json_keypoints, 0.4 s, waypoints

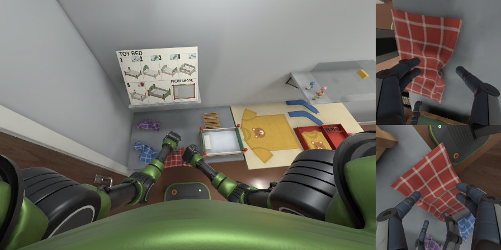R 362 -23 71, -3 19 -98, -83 54 13, 70, tips 0 -44 145, 12 43 146, -12 43 147. L 441 68 53, -22 0 -98, 98 0 -22, 70, tips 0 44 146, 12 -43 147, -12 -43 147. Base. Camera 97 -4 1063, 47 -3 -88, -6 -100 0
{"right": {"points": [365.7, -46.2, 188.5, 399.0, -47.5, 64.8, 324.8, 1.2, 76.7], "thumb": [0.0, -44.0, 145.3], "index": [11.5, 42.6, 146.4], "middle": [-11.5, 42.8, 146.6]}, "left": {"points": [467.8, 68.1, 170.6, 485.1, 68.4, 43.6, 397.7, 68.1, 63.4], "thumb": [0.0, 43.8, 145.6], "index": [11.5, -43.1, 146.6], "middle": [-11.5, -42.8, 146.6]}, "base": [0.0, 0.0, 0.000]}

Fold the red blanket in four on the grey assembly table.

{"right": {"points": [437.5, -34.0, 173.4, 461.6, -33.6, 47.5, 373.3, -26.5, 62.7], "thumb": [0.0, -44.3, 145.1], "index": [11.5, 43.0, 146.4], "middle": [-11.5, 43.2, 146.6]}, "left": {"points": [458.1, 113.4, 171.6, 480.2, 113.2, 45.3, 391.5, 113.0, 62.0], "thumb": [0.0, 44.0, 145.6], "index": [11.5, -43.1, 146.7], "middle": [-11.5, -42.9, 146.5]}, "base": [0.0, -0.1, 0.000]}
